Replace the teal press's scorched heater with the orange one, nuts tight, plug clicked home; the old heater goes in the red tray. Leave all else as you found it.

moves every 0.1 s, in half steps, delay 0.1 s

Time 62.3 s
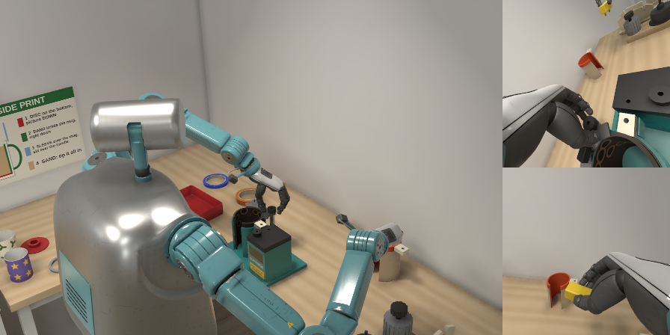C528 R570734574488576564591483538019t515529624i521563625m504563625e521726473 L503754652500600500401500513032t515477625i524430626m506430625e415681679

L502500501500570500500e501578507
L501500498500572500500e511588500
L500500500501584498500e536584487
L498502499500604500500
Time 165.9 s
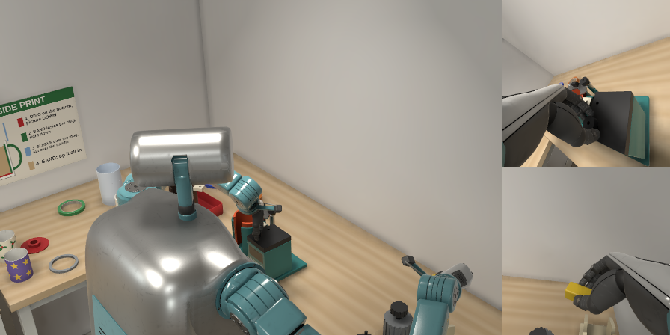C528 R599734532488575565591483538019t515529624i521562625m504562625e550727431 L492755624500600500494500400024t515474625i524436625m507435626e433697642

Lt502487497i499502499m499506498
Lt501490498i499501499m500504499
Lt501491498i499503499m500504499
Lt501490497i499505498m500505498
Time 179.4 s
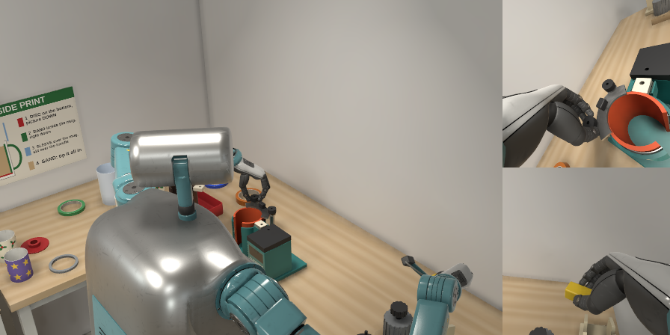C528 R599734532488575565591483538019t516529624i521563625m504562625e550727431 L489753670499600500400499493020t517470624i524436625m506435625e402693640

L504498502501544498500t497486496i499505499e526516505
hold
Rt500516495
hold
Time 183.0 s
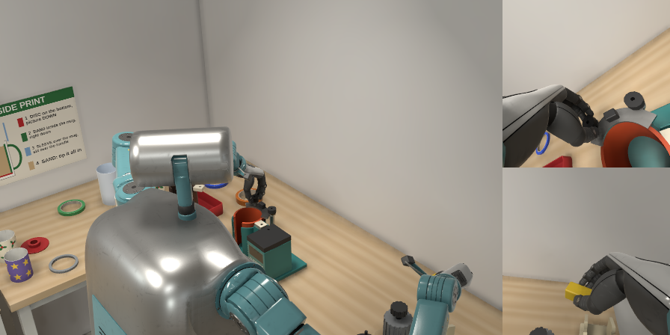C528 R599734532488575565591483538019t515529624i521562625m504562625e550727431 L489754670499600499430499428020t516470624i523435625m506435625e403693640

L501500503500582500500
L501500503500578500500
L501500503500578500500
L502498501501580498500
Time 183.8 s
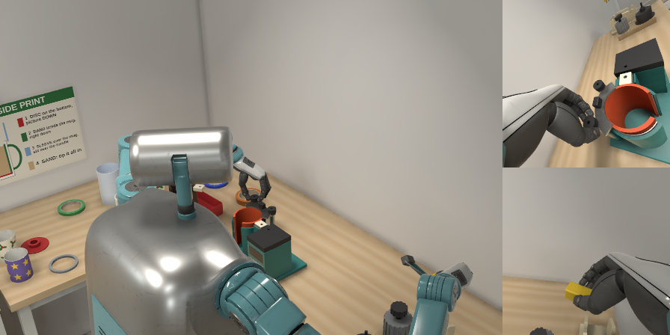C528 R599733532488575565591483538019t516528624i521562625m504562625e550727431 L490754670500600500402500519022t517473625i524435625m506435625e407696641

L500500500500490500500t499501499i500497500m500497500
L500500500499460502500t500501499i500497500m500497500
L500500500499434502500m500497500
L501500498502422501500t500501500
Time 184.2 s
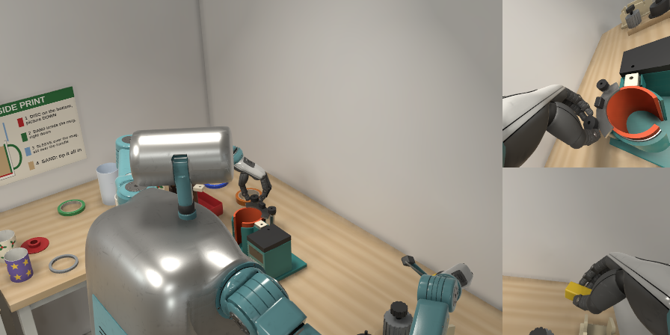C528 R599734532488575565591483538019t516528624i521562625m504562625e550727431 L490754671499600499400499501028t516475624i524432625m506432625e405696640

L499502497502420501500
L501500498500420500500
L500500500500418500500t499500500i500499500
L501500503500410500500t499500500
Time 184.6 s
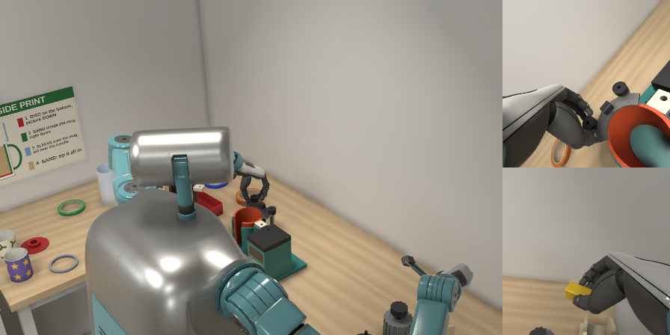C528 R599734532488575565591483538019t516528624i521562625m504562625e550727431 L490754670499600500415499447030t516476624i524432625m506431625e400694639

L501500503501402498500
L502498501501394498500
L502500501500384500500i500499500e585500515
L502500501502378501500
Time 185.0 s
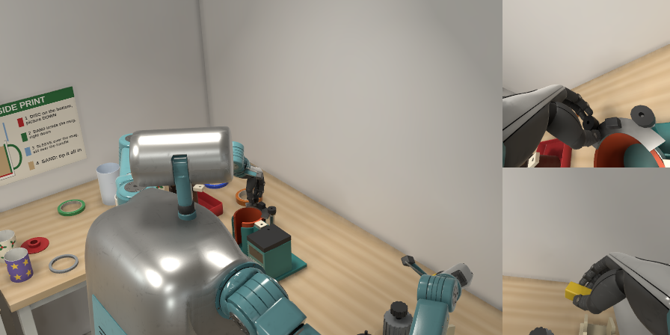C528 R599734532488575565591483538019t516528624i521562625m504562625e550727431 L490754670500600499470499405030t515476624i524431625m506431625e407695641

L501498503501374503500
Rt500516495 L500500500499374502500e615508496
L499502497499374502500e612504488
L499502497501402503500t500496500i500504500m500504500e587494486
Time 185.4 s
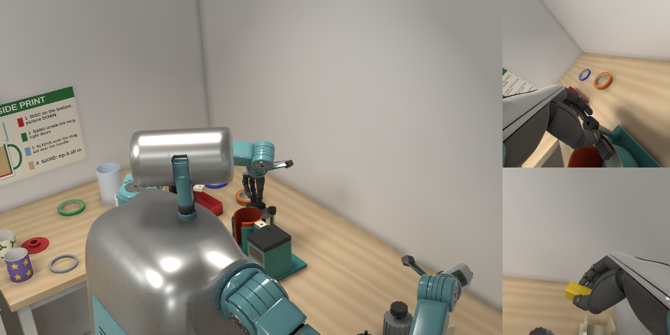C528 R599733532488575565591483538019t516529624i521562625m504562625e550727431 L490753671501600499555499417031t515476624i524430625m506431625e429696642

L501500498501450503500
Lt500496500i500504500m500505500e512486497
Lt500497500i500504500m500499500
L500500500500526500500t500502500i500504500m500499500
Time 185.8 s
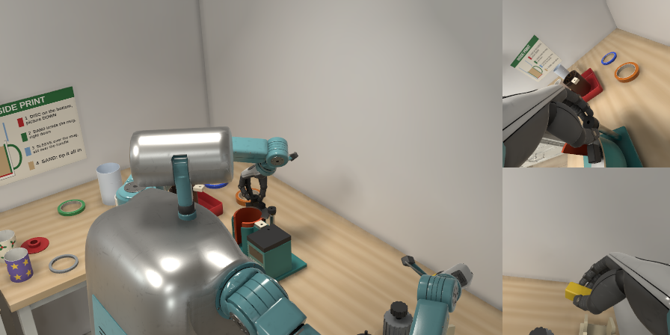C528 R599734532488575565591483538019t515529624i521562625m504562625e550727431 L490754670500600500580500440024t515473624i524434625m506434625e440695640

L500500500498574499500t500498500i499500500m500502500e442486512
L498500499498610499500t500492498i499502499m500506498
L498500499498624499500t501487496i499505498m500508497
L500500500500624500500t500485496i499507498m500507497
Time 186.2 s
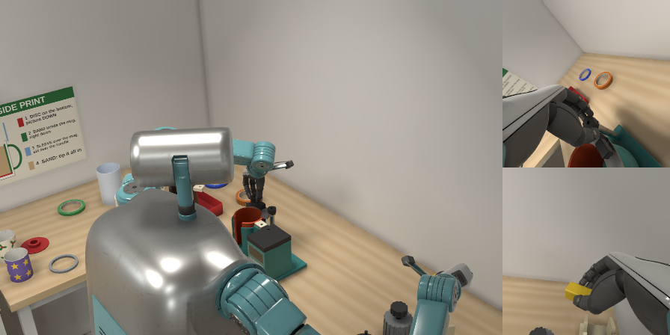C528 R599734532488575565591483538019t515529624i521562625m504562625e550727431 L490754670500600500536500407022t516472624i523435625m507435625e430692642

L500500500501624498500m499507498
L500500500499620497500
L500498500498610499500
L499500502498602499500t499487496m500508497e445496487
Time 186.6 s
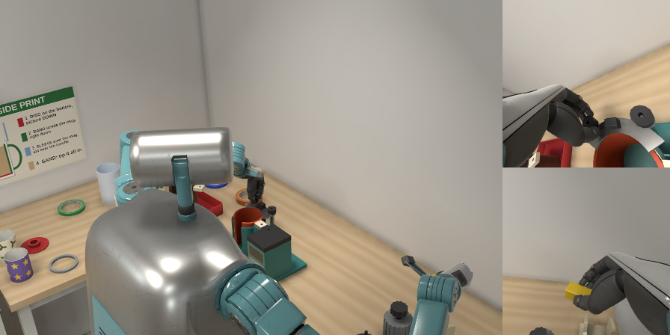C528 R599734532488575565591483538019t515529624i521562625m504562625e550727431 L490754670499600500452499412020t517470624i523436625m506435625e408693641

L499500502499592497500
L499500502499582497500
L499500502500578500500
L501500503500580500500
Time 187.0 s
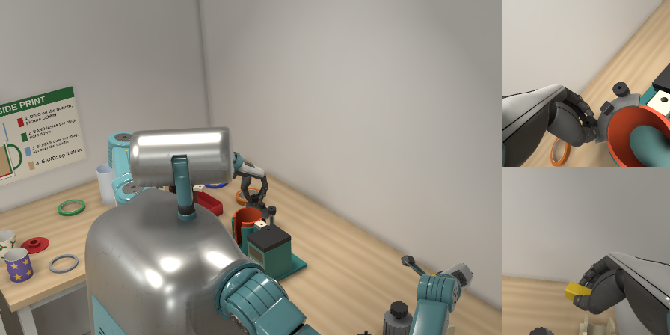C528 R599734532488575565591483538019t515529624i521562625m504562625e550727431 L490754670499600499409499458020t517471624i523436625m506435625e400693639

L501500503500580500500
L501498503501580498500t498486496m500507498
L502498501501560498500
hold
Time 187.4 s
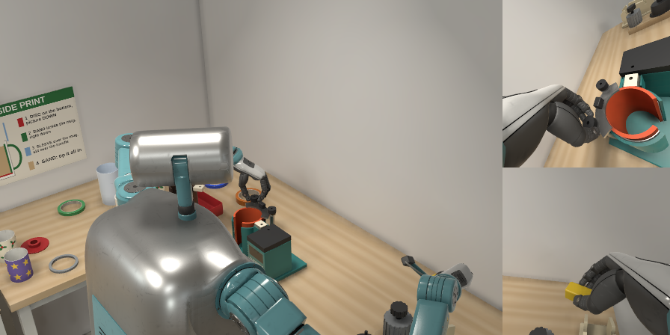C528 R599734532488575565591483538019t515529624i521562625m504562625e550727431 L489754670500600500401500512020t517471624i523436625m506436625e405695640

L504498502500508500500
hold
Lt496486496i500505499
L500500500
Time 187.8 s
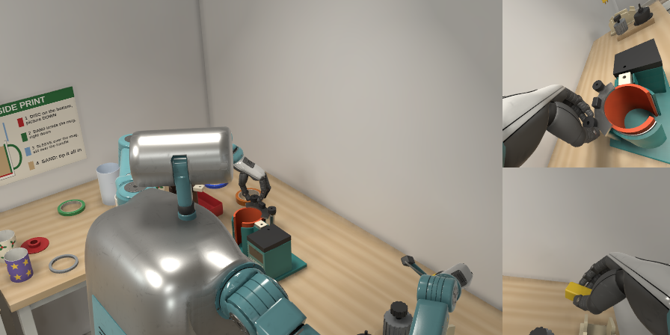C528 R599734532488575565591483538019t515529624i521562625m504562625e550727431 L489754670500600500402500519020t517471624i523436625m506436625e407695641

hold
hold
hold
L500500500500500500500
hold
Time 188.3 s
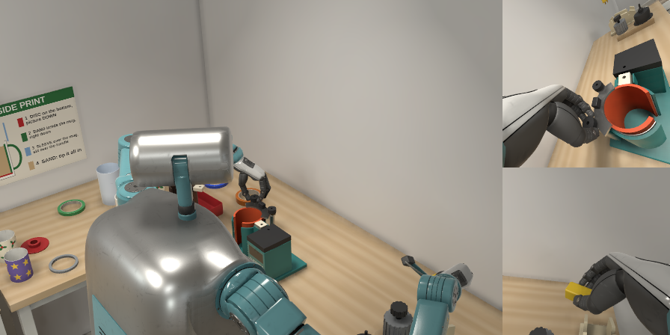C528 R599734532488575565591483538019t515529624i521562625m504562625e550727431 L489754670500600500402501519020t515471624i524437625m506436625e406695641

hold
hold
L500500500500500500500
hold
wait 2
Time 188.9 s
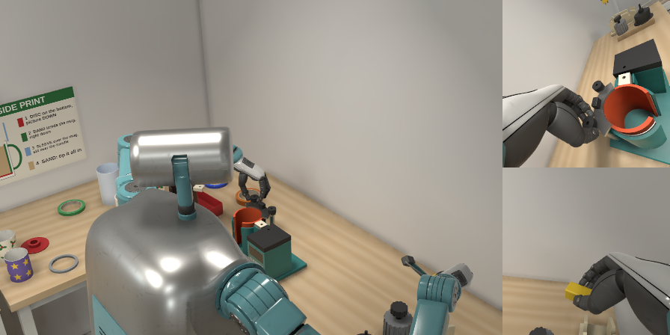C528 R599734532488575565591483538019t515529624i521562625m504562625e550727431 L489754670501600500402501519020t515471624i524437625m506435626e406695641

hold
L502500501t499494499i500502500m500503499
L503500503501492503500t500501500i500499500m500500501
L503500503501466503500m500499500
L501500503499438502500t500501500i500498500m500498500
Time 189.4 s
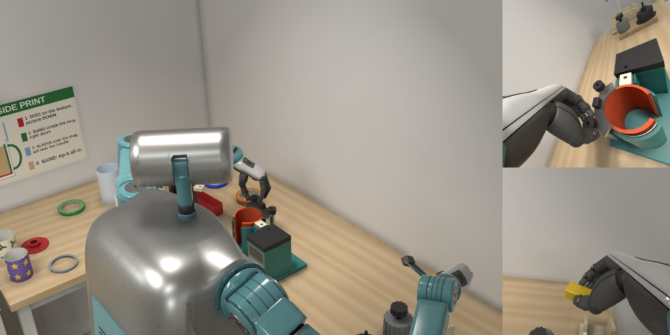C528 R599734532488575565591483538019t515529624i521562625m504562625e550727431 L490754670500600500401500514023t515473624i524436625m506435626e406695641

L500500500499424502500t499501500i500498500m500497500
L501500498500420500500t500503500i500497500m500496500
L501500498500418500500i500497500
L500500500501418498500t500501500
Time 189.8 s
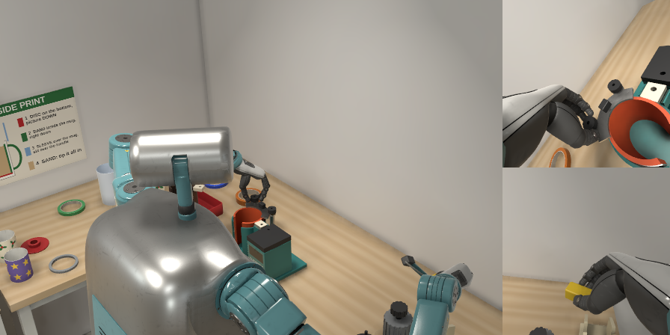C528 R599734532488575565591483538019t515529624i521562625m504562625e550727431 L490754670499600500408499462029t515475624i524433625m506431626e400694639

L501500503501412498500i500498500
L502500501500404500500
L502500501500396500500
L501500503502386501500e585496515
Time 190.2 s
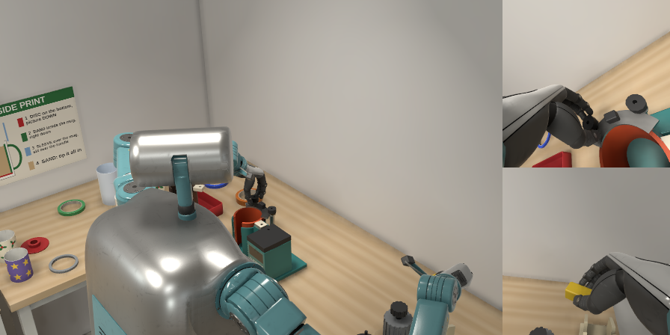C528 R599734532488575565591483538019t515529624i521562625m504562625e550727431 L490754670500600499449499414031t515476624i524431625m506430626e403694640

L501500503502378501500
L501498503502376501500
L500500500499374502500e613506497
L499502497499374502500
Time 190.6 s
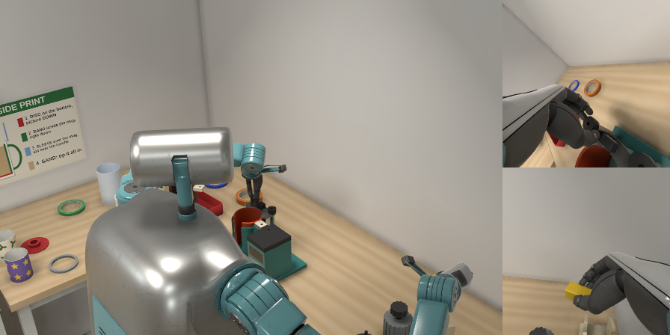C528 R599734532488575565591483538019t515529624i521562625m504562625e550727431 L490754671501600500532500405031t515476624i524430625m506430626e422694643

L500500496501392503500t500495500i500504500m501506499e596496485
L500502496501440503500i500505500
Lt500495500i500505500m500506500
L500500500498498499500t500498500i500502500m499500500
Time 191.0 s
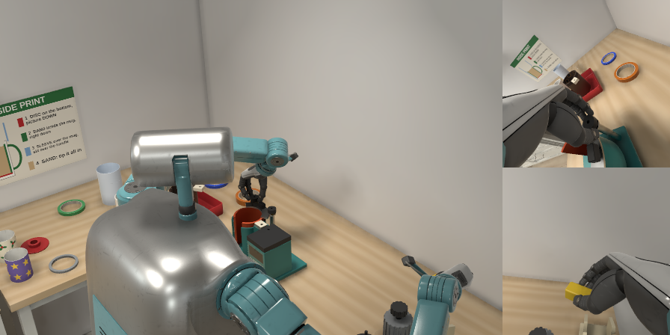C528 R599734532487575565591483538019t515529624i521562625m504562625e550727431 L490754670500600500580500440024t515472625i524434625m507434626e440694640

L500500500498518499500t501495499m500503499
L500500500500564500500t501489497i499504499m500505498
L499500502500604500500t501484495i498507498m500508497e416482513
L499500502500622500500t501487496
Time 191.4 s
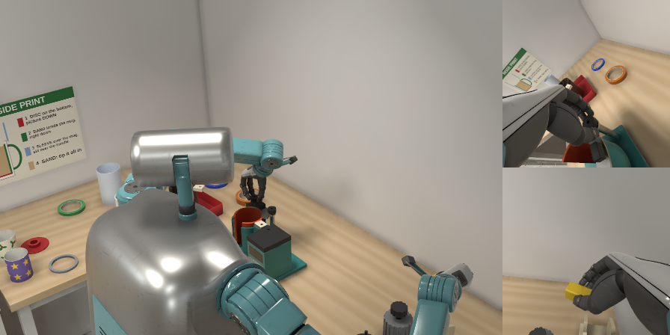C528 R599734532488575565591483538019t515529624i521562625m504562625e550727431 L490754670500600500551500414021t516471624i524435625m506435625e431692642

L499500502498624499500t500486496
L500500500498626499500
L500498500499622497500e398500488
L500498500501612498500
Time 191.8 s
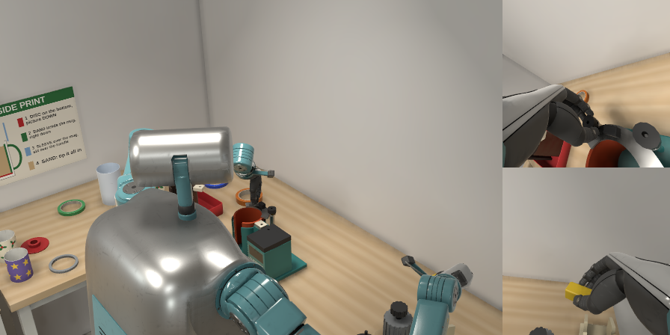C528 R599734532487575565591483538019t515529624i521562625m504562625e550727431 L490754670499600499475499403021t516471624i523435625m506435625e414692642

L500500500501604498500
L500500500498594499500
L502500501498584499500
L502500501500580500500
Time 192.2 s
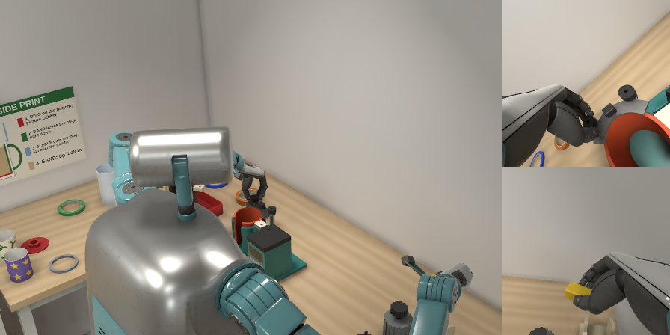C528 R599734532488575565591483538019t515529624i521562625m504562625e550727431 L489754670499600499418499443021t516471624i523435625m506435625e401693639

L502498501501580498500
L502500501500580500500
L502498501500582500500
L503498499499566497500t499493498i500503499m500503499
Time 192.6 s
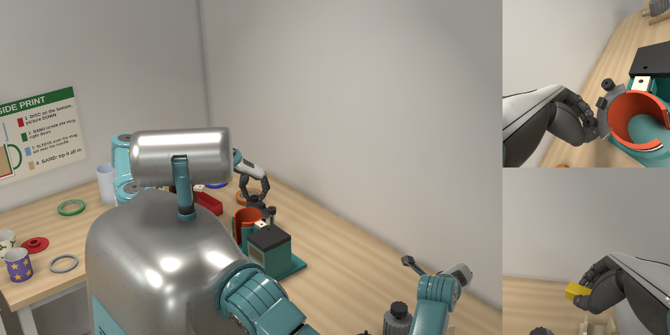C528 R599734532488575565591483538019t515529624i521562625m504562625e550727431 L489754670499600500400499496021t516471624i523435625m506436625e402694640

L503498499499536497500t499500500i500501500m500499500
Lt499501500i500499500
Lt499501500i500498500m500498500
L501500498501482503500t500501500i500497500m500497500
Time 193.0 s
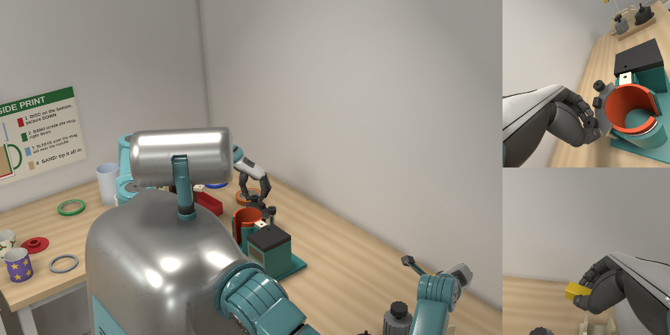C528 R599734532488575565591483538019t515529624i521562625m504562625e550727431 L490754670501600500402501519024t516474625i524435625m506435625e407695641

L500500500501450503500t500501500i500497500m500497500
L500500500499428502500t500501499m500497500
L498500499500420500500t500501499
L501502498500420500500t500501500i500499500
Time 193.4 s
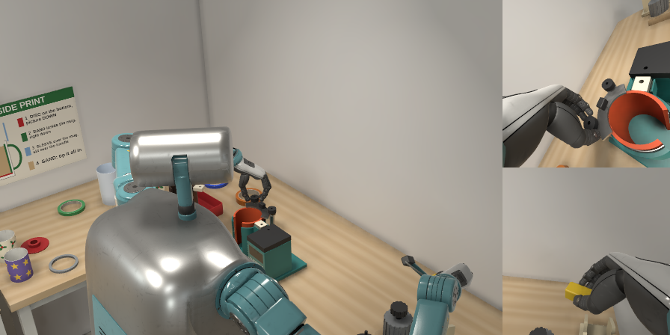C528 R599734532488575565591483538019t515529624i521562625m504562625e550727431 L490754670499600500402499482029t516475624i524432625m506431625e402694640

L501500498500420500500
L500500500500416500500i500499500
L501500503501408498500
L501500503501402498500
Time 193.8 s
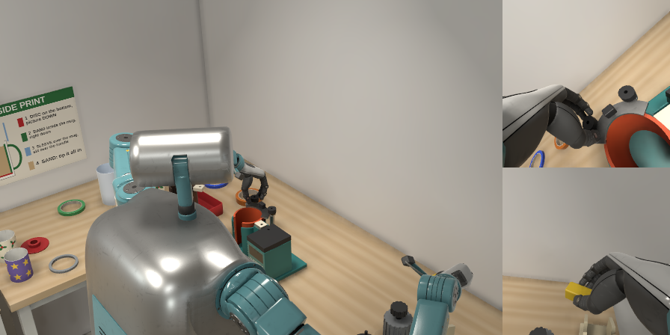C528 R599734532488575565591483538019t515529624i521562625m504562625e550727431 L490754670499600499428499431031t516476624i524431625m506431625e401693639

L502500501502392501500
L502498501502382501500
L502500501502374501500
L499500502500374500500
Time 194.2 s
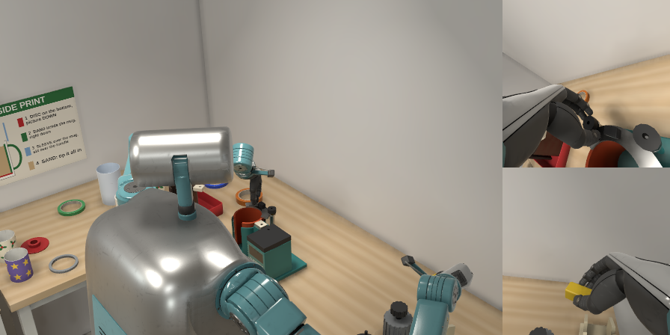C528 R599734532488575565591483538019t515529624i521562625m504562625e550727431 L490754670500600500499500400031t516476624i524431625m506431625e414694642

L500500500499374502500e614510493
L499502497499378502500t500498500i500501500m500501500e609500487
L502500496501416503500t500495500i500504500m500505500e574490487
L501500498501464503500t499495500i500504500
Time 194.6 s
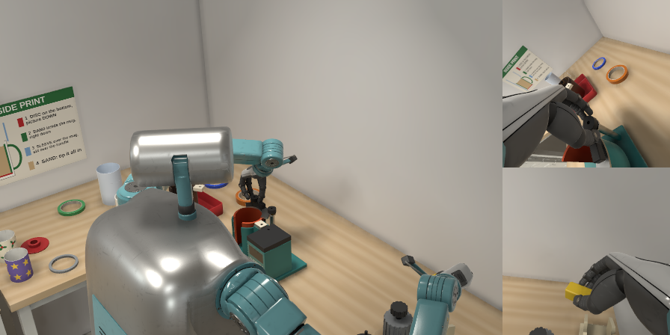C528 R599734532488575565591483538019t515529624i521562625m504562625e550727431 L490754670500600500575500434029t516475624i524431625m506431625e436696641

L498500499500492500500t499495500i500504500m500505500e512486499
L498500499498502499500t499500500i500499500m500501500e502488501
L500500500500540500500t501494498i500502499m500502499e471484507
L500502500500586500500t501488497i499505499m500505498
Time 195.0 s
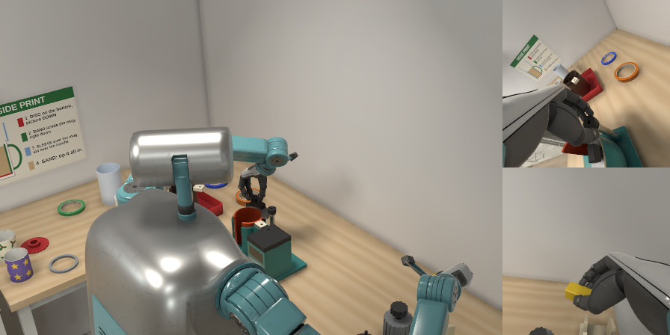C528 R599734532488575565591483538019t515529624i521562625m504562625e550727431 L490754670500600500578500438024t515472625i524433625m506434626e440693640

L500500500498616499500t501486496i499507498m500507497
L499500502498624499500t501486496m500507497
L499500502500626500500
L500498500501624498500
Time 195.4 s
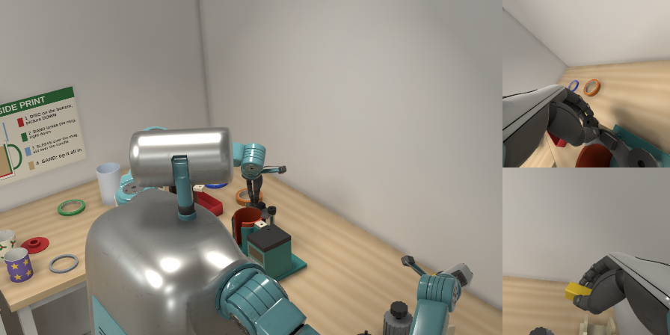C528 R599734532488575565591483538019t515529624i521562625m504562625e550727431 L490754670499600499508499400020t516470624i524435625m506435625e423692643

L500498500499618497500
L502500501498610499500
L502500501498600499500e453496488
L502498501501590498500
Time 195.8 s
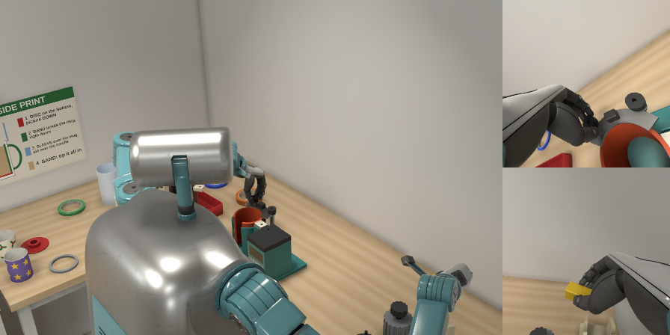C528 R599734532488575565591483538019t515529624i521562625m504562625e550727431 L489754670499600499433499426020t516470624i524435625m506435625e403693640

Rt499516495m501494498 L502498501501582498500
L502500501500580500500
L502500501500580500500
L502498501501580498500
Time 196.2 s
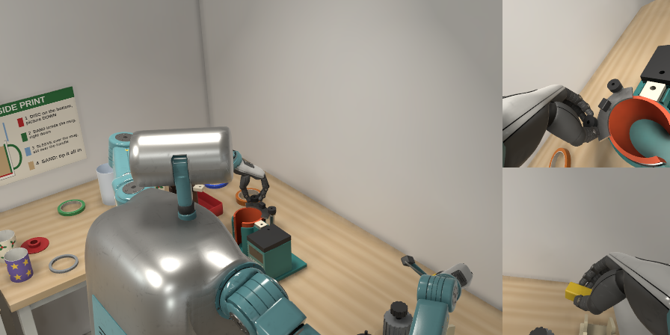C528 R599734532488575565591483538019t514529624i521562625m504563626e550727431 L489754670499600500403499476020t517470624i524435625m506435625e400693639

L504498500499574497500t499486496e536520507
L505498498499548497500
L503498497
Rt502516495
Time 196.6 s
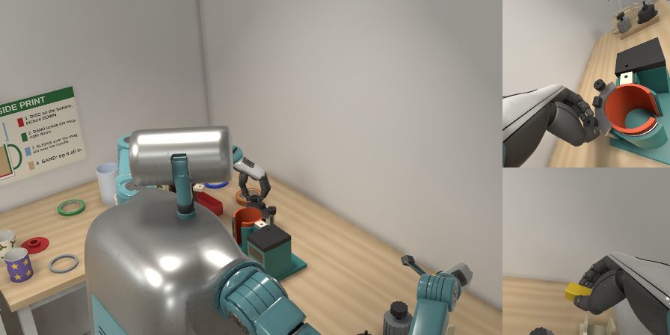C528 R599734532488575565591483538019t514529624i521562625m505563626e550727431 L489754671501600500402501517020t517471624i524435625m506436625e406696641

hold
L500500500
hold
Lt498486495m500505498
hold
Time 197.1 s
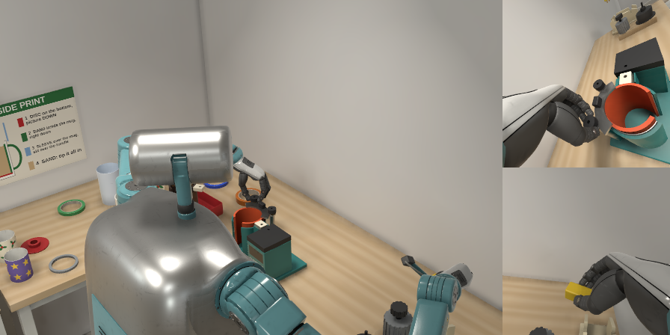C528 R599734532488575565591483538019t515529624i521562625m505563626e550727431 L489754671501600500402501518020t517471624i524435625m506436625e406696641

hold
L500500500
hold
hold
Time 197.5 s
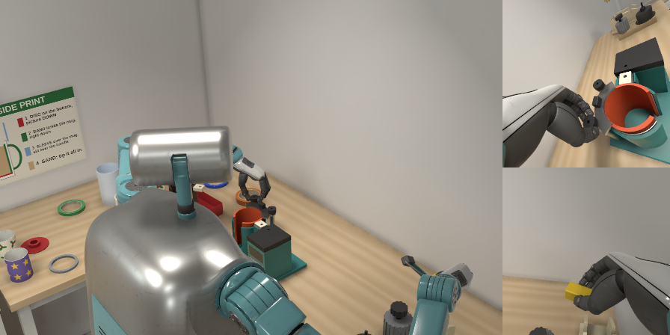C528 R599734532488575565591483538019t515529624i521562625m505563626e550727431 L489754671501600500402501518020t516470624i524435625m506435625e406696641

hold
Rt502519494i499489497m500492497 L503500499t498491498i500504499m500504499
Rt502521493i499488496m500492496 L505498498501494503500t500498500i500501500m500501500
L505498498501468503500t500501500i500499500m500499500
Rt503521493 L503500499499438502500i500498500m500498500
L501502498499422502500t500500499i500497500m500497500
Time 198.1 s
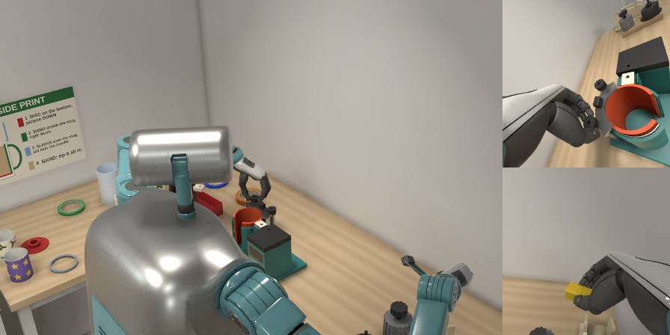C528 R599734532488575565591483538018t515529624i521562625m504562625e550727431 L490754671500600500400500509023t516473624i524435625m506435625e405696640

L499500497500420500500t501500499
L501500498500420500500i500499500
L501500498500420500500m500499500
L502500501500412500500
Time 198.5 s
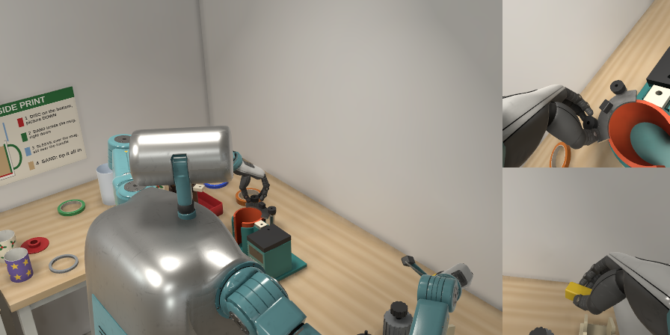C528 R599734532488575565591483538018t516529624i521562625m504562625e550727431 L490754670499600500411499455027t516474623i524432625m506432625e400694639

L501500503502404501500t500501500m500499500
L501500503502396501500t499502501i500499500m500499500
L500500500500386500500m500499500e583502515
L500500500500378500500
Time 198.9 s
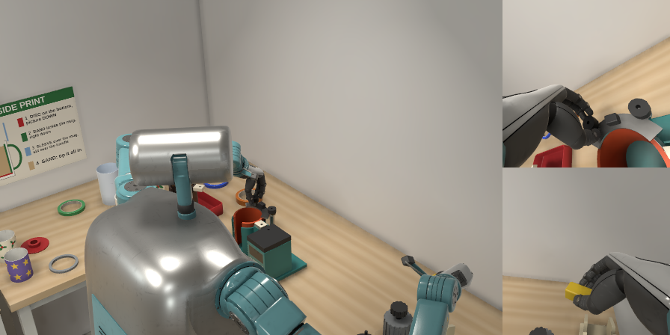C528 R599734532488575565591483538018t516529624i521562625m504562625e550727431 L490754670499600499458499409028t516475624i524432625m506431625e407695641

L499498502502376501500i500499500m500499500
L500500500501394503500t499496500i500503500m500504500e598506500
L501502498501440503500t500495500
Lt500495500m500504500
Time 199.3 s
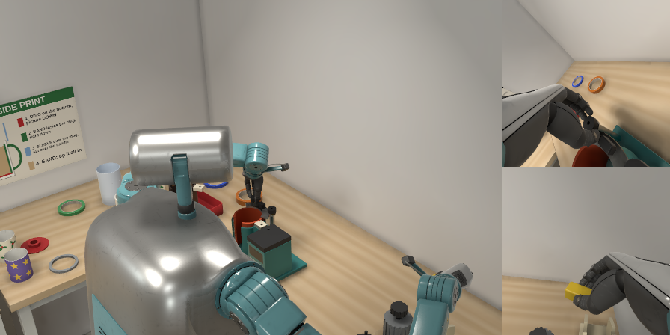C528 R599734532488575565591483538018t516529624i521562625m504562625e550727431 L490754671500600500538500408029t515475624i524432625m506431625e427696642

L498500499500496500500t500499500i500503501m500499500
L498500499500516500500t500501500i500503501m500499500
L500502500499564502500i500504500
L499502502498604499500t500493499i499502499m500504499
